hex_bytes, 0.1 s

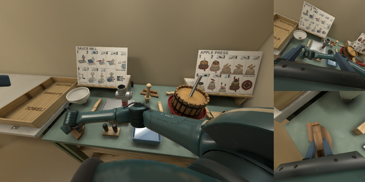R -383 527 300, -47 82 32, 55 0 83, 24. L -303 99 140, 16 52 84, 98 -18 -8, 110. Base. Head -24 40. Camera 562, 0 64 77, 100 0 0

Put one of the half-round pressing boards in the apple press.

8428027A2800800800FFF800800800800800800000800800800800800
